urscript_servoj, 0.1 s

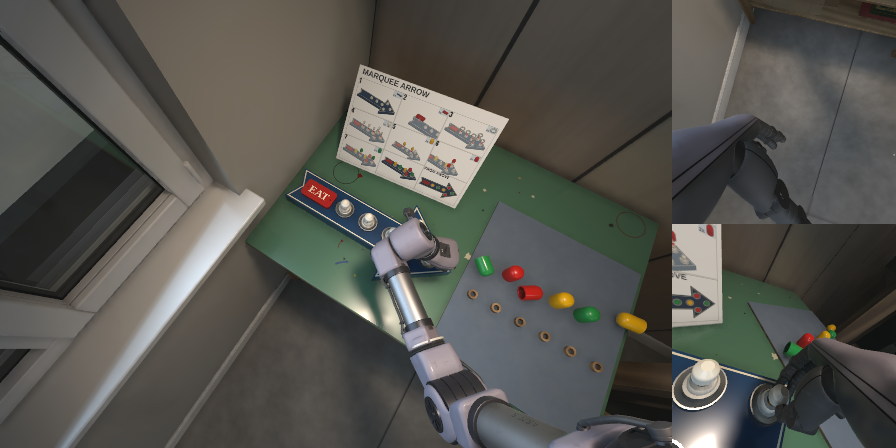R joints 1 -6 80 -41 -91 108, 368 -334 886, 1 1 -100, -26 -97 -1, 14, tips 9 32 123, 22 63 125, 5 59 123, -12 43 56, -28 40 51. L joints -34 0 51 6 -32 0, -170 257 660, -79 -9 -61, -61 -3 79, 96, tips 15 12 123, 26 -105 124, 5 -106 125, -16 -106 122, -40 -102 103. Torso joints 646. Base. Camera 213 -15 1733, 35 -10 -93, -27 -96 0
servoj([0.0114, -0.1010, 1.3974, -0.7117, -1.5968, 1.8936]) # right
rq_move(219) # right
set_thumb([0.009, 0.032, 0.123]) # right
set_index([0.022, 0.063, 0.125]) # right
set_middle([0.005, 0.059, 0.123]) # right
set_ring([-0.012, 0.043, 0.056]) # right
set_little([-0.028, 0.040, 0.051]) # right
servoj([-0.6014, 0.0010, 0.8841, 0.1058, -0.5535, -0.0055]) # left
rq_move(0) # left
set_thumb([0.015, 0.012, 0.123]) # left
set_index([0.026, -0.105, 0.124]) # left
set_middle([0.005, -0.106, 0.125]) # left
set_ring([-0.016, -0.106, 0.122]) # left
set_little([-0.040, -0.102, 0.103]) # left
set_torso([0.646])
set_base([0.000, 0.000, 0.0000])

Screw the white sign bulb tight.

servoj([0.1357, -0.0751, 1.2726, -0.5932, -1.7989, 2.1931]) # right
rq_move(255) # right
set_thumb([0.013, 0.038, 0.122]) # right
set_index([0.022, 0.060, 0.124]) # right
set_middle([0.005, 0.060, 0.123]) # right
set_little([-0.028, 0.041, 0.051]) # right
servoj([-0.5999, -0.0007, 0.8847, 0.1039, -0.5551, -0.0046]) # left
set_base([0.000, 0.000, 0.0004])
